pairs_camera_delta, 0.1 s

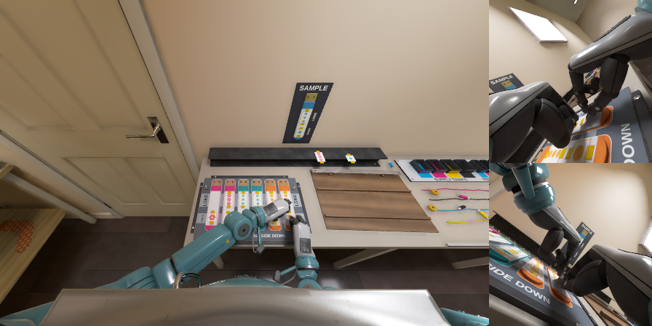R 175 212 602, 0 -17 98, 12 -98 -17, 0, tips 15 41 124, 17 53 126, 6 44 67. L 160 182 622, 51 29 81, -70 69 19, 0, tips 21 -44 80, 18 -48 125, 6 -43 75. Base. Head 0 50. Camera 628, 0 -64 -77

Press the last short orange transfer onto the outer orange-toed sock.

R: position x=+0 y=+1 z=+1 thumb thumb_x=+0 thumb_y=+5 thumb_z=-1 index index_x=+1 index_y=-6 index_z=-2 middle middle_x=+0 middle_y=+0 middle_z=+0 | L: position x=+9 y=+5 z=+5 thumb thumb_x=+0 thumb_y=+0 thumb_z=+0 index index_x=+0 index_y=+0 index_z=+0 middle middle_x=+0 middle_y=+0 middle_z=+0 | base forward=+0 left=+0 turn_left=+0.0 | head pan=-0.1 tilt=-0.1
